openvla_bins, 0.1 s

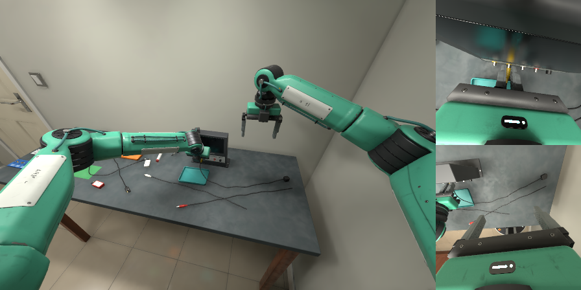R 160 -43 623, 0 79 61, 99 7 -9, 110. L -83 70 842, 10 40 91, 98 14 -17, 10. Camera 634, 0 -79 -61

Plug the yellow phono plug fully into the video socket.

128 128 129 128 128 128 255 128 127 129 130 129 127 0
